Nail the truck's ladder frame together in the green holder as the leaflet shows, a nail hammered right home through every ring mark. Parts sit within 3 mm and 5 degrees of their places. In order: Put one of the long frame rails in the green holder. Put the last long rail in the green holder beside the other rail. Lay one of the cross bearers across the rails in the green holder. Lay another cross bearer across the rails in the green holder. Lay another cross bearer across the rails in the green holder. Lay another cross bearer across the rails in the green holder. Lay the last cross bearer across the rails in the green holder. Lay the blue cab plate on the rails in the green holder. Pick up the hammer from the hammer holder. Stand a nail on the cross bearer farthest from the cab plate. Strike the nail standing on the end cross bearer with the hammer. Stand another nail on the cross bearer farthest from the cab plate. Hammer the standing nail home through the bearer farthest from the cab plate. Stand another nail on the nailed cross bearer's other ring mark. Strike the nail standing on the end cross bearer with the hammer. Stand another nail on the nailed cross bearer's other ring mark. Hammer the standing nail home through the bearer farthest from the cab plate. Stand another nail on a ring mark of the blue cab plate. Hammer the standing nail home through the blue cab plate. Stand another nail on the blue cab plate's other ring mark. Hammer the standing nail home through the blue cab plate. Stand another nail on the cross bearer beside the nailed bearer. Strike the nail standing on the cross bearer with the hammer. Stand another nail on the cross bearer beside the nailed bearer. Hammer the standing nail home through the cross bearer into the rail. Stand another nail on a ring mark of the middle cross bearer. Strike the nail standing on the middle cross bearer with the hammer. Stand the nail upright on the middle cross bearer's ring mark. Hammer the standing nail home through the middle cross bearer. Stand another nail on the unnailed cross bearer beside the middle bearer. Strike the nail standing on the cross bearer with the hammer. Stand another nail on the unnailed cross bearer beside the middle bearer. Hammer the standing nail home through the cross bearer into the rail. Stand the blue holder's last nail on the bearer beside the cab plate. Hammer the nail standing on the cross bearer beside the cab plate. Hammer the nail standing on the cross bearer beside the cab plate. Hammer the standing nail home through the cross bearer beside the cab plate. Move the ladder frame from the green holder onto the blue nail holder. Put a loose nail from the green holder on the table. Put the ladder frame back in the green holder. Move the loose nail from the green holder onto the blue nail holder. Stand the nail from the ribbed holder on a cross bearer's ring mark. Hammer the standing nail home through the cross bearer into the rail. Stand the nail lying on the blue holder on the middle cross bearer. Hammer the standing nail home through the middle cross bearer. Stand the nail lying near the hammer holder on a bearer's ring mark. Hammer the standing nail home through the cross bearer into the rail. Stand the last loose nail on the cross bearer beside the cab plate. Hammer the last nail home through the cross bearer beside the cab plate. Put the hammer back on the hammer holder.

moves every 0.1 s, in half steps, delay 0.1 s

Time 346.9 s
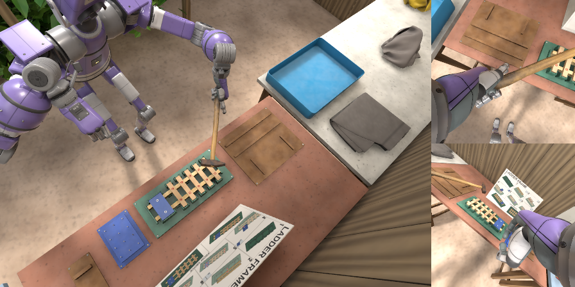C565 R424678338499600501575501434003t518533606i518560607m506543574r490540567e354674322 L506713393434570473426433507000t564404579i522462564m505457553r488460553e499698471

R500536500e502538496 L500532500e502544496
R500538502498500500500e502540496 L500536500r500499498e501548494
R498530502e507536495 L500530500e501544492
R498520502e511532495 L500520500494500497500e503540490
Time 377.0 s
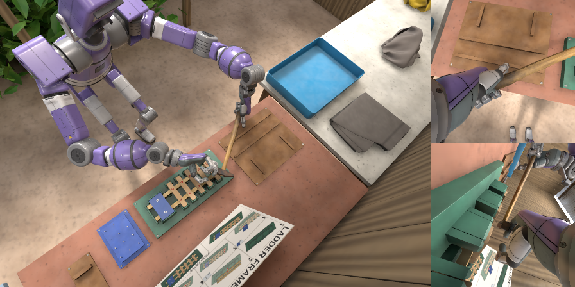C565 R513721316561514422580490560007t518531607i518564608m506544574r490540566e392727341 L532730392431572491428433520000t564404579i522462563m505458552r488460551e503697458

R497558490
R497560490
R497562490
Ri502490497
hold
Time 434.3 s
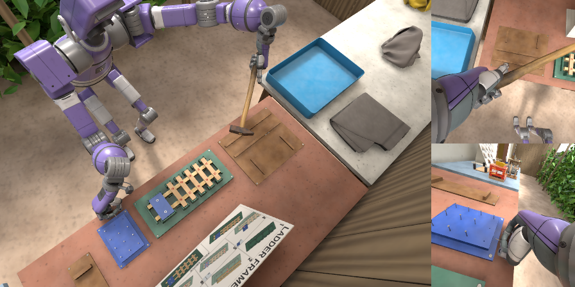C565 R424742286519594473418500443000t518540606i520551608m506544566r490540559e394742358 L541688418429569490430432522000t564403578i522461564m505459552r488460546e504667471

R498480500e512492499
R498478500m500501499r500501499e516492502
R500468500e526488501
R502456502e536482502
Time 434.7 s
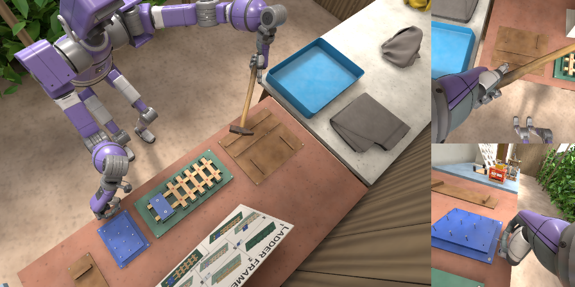C565 R423737286519594473418500443000t518540606i520551608m506545564r490542558e397740358 L541688418429569490430432522000t564403578i522461564m505459552r488460546e504667471

R500456502e538478502
R500462500e530480503
R500478498e518488500
hold
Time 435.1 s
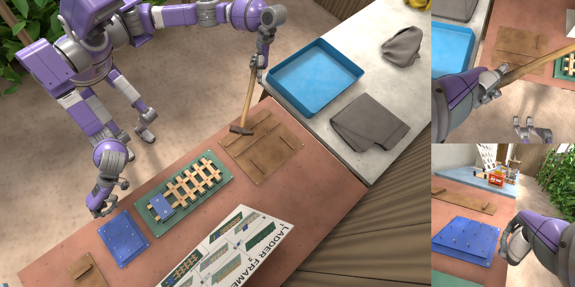C565 R423729286519594473418500442000t518540606i520551608m506545564r490542558e404736358 L541688418429569490430432522000t564403578i522461564m505459552r488460546e504667471

hold
hold
R504496500497492506500
R510492499496484514500
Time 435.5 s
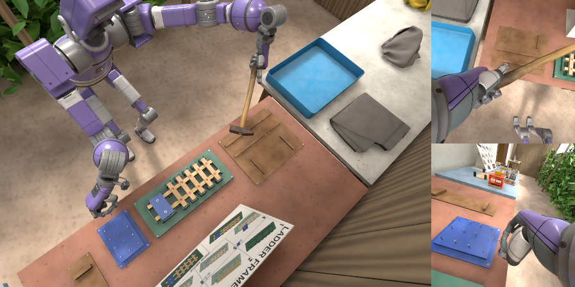C565 R424729286518594473419499441000t518540606i520551608m506545564r490542558e403736358 L541688418429569490430432522000t564403578i522461564m505459552r488460546e504667471

R514490500494478519500
R518488498492474521500
R520486498491472523500
R520486500493472523500
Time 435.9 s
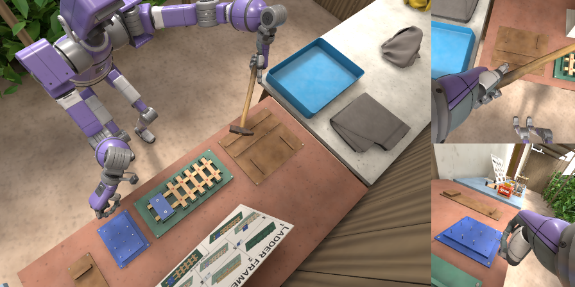C565 R427726286508595470433483428000t518540606i520551608m506545564r490542558e401737357 L541688418429569490430432522000t564403578i522461564m505459552r488460546e504667471

R518488500493472523500
R520488500491472523500
R520486498491472523500
R518488498493472523500
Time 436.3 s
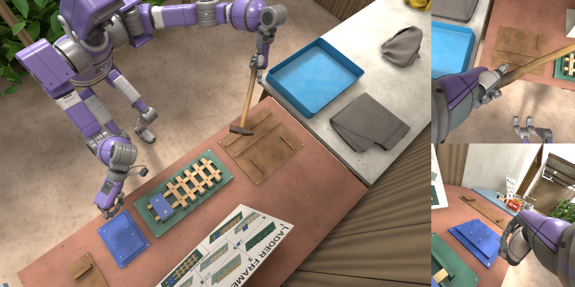C565 R431723286498594465454468417000t518540606i520551608m506545564r490542558e399737355 L541688418429569490430432522000t564403578i522461564m505459552r488460546e504667471

R520488500493472523500
R520488500491472523500
R522488500491472523500
R522488502493470523500
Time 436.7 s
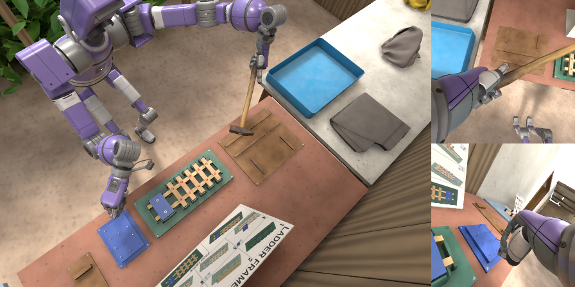C565 R435721285489590459479457412000t518540606i520551608m506545564r490542558e396738354 L541688418429569490430432522000t564403578i522461564m505459552r488460546e504667471

R522490502493472523500
R524490503491472523500e481498486
R524490503491472523500
R524490503493472523500
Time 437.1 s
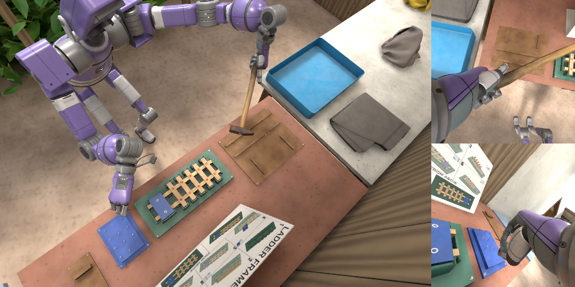C565 R440718286483585450506451413000t518540606i520551608m506545564r490542558e393737351 L541688418429569490430432522000t564403578i522461564m505459552r488460546e504667471

R526492505493472523500
R529492507493472523500
R529492507491470523500
R529492507491472523500
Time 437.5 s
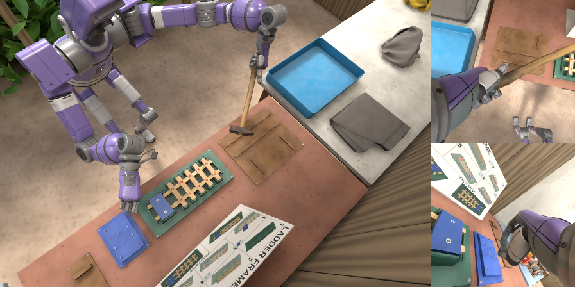C565 R446716286479579442533449420000t518540606i520551608m506545564r490542558e391736349 L541688418429569490430432522000t564403578i522461564m505459552r488460546e504667471

R533496508493472523500
R537496510493472523500
R539498512493472523500
R541498513491470523500
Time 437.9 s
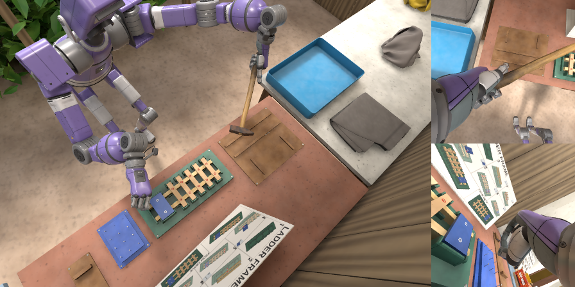C565 R454715288479571433557454432000t518540606i520551608m506545564r490542558e390735347 L541688418429569490430432522000t564403578i522461564m505459552r488460546e504667471

R543500515491472523500
R545500515493472523500
R547500515493472523500
R544500517494472521500
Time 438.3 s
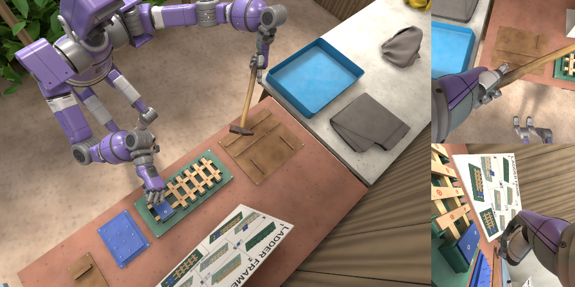C565 R464715291481563425577462449000t518540606i520551608m506545564r490542558e391733345 L541688418429569490430432522000t564403578i522461564m505459552r488460546e504667471

R544500517494472521500t500503500i500495497e504482486
R545500515493472523500
R545500515493470523500
R546500517493470523500
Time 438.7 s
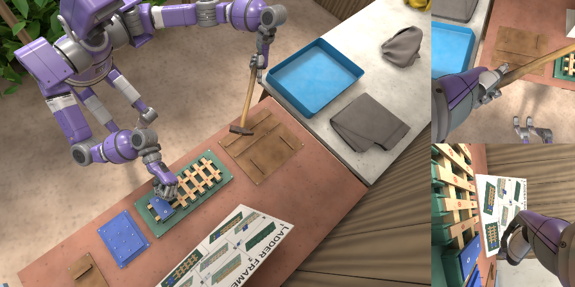C565 R474715295488556418592475469000t517540607i519551608m506545564r490542558e393729343 L541688418429569490430432522000t564403578i522461564m505459552r488460546e504667471

R546500517491472523500
R548500517493472523500
R552504520493472523500
R556504522494472521500
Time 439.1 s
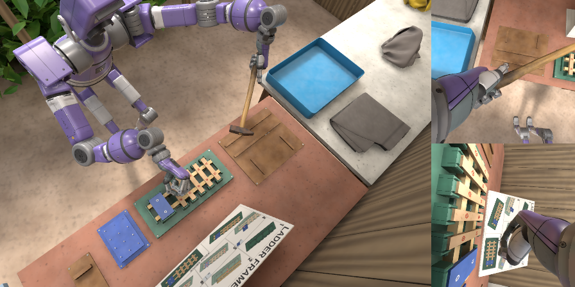C565 R485715298496550413599492490000t517540607i519551608m506545564r490542558e397724342 L541688418429569490430432522000t564403578i522461564m505459552r488460546e504667471

R563508527493472523500
R571512534493472523500
R582516541494472521500
R588520546494476519500
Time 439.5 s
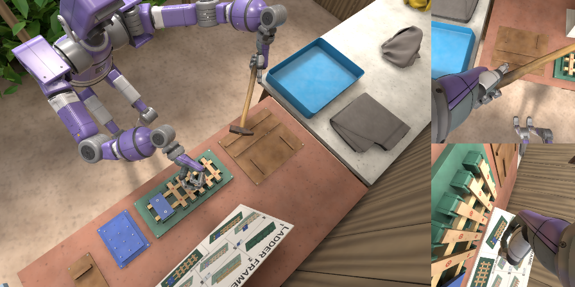C565 R501717306506545411599509511000t517540607i519551608m506545564r490542558e407719344 L541688418429570490430432522000t564403578i522461564m505459552r488460546e504667471

R588522546494478515500
R582522543496482514500
R565518535497486512500
R545512527497490508500
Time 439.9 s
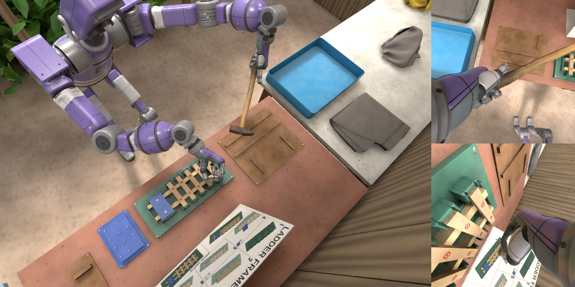C565 R518722315512543410595521523000t517540607i519551608m506545564r490542558e419712352 L541688418429570490430432522000t564403578i522461564m505459552r488460546e504667471

R523506515500494504500
hold
R500500500
hold
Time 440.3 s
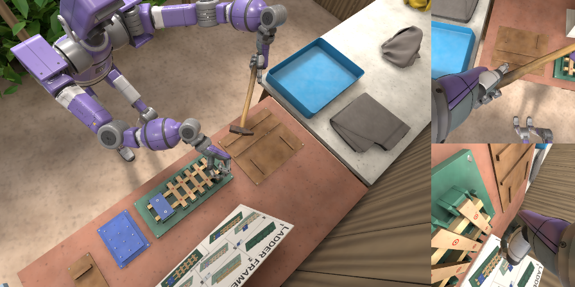C565 R521722317514542411594523525000t517540607i519551608m506545564r490542558e421711354 L541688418429569490430432522000t564403578i522461564m505459552r488460546e504667471

R496500498500500498500
R484494484501498494500
R469486468501496490500
R453478453502496484500
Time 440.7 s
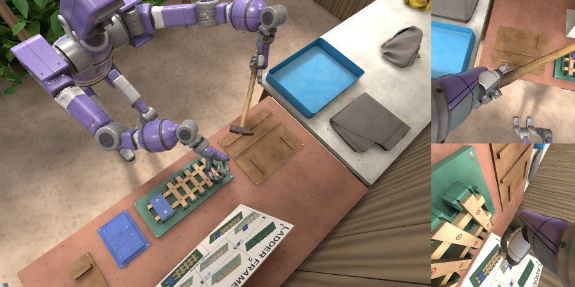C565 R518721313517542411594519527000t517540607i519551608m506545564r490542558e417713350 L541688418429569489430432522000t564403578i522461564m505459552r488460546e504667471

R442474443502496480500 L500500498
R442474443502496480500 L496518483494500499500
R445476448502496482500e434512459 L492538465492502501500
R458484459502496486500 L489560451
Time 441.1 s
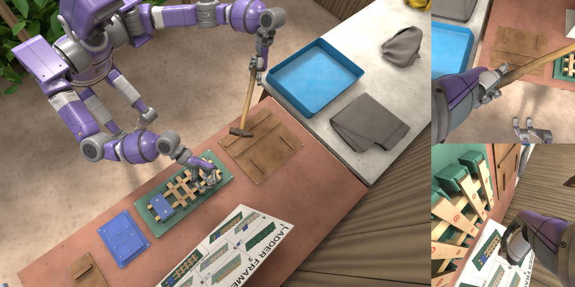C565 R507716302525541412595505530000t517540607i519550608m506545564r490542558e403717341 L540692415429569489430432523000t564403578i522461564m505459552r488460546e504670471

R471488471501498490500 L487572438492502501500
R486494484503498494500 L485578436490504501500
L485576436490504503500
R500498500500500500500 L485574436490502501500
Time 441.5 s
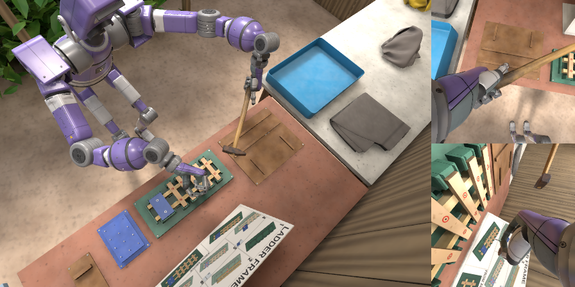C565 R503714298529541414595500532000t517540607i519550608m506545564r490542558e398718338 L537709401427568489432432527000t564403578i522461564m505459552r488460546e505679466

R500500500 L488566442492502501500
L489552455492502501500
L492536467
L498518486
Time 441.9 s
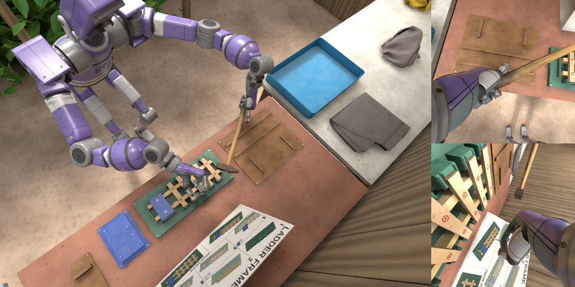C565 R503714298529541413595500532000t517540607i519550608m506545564r490542558e398718338 L534721391427567488433432529000t564403578i522461564m505459552r488460546e505685460

L500504496494500499500
L502498500
hold
R500500504
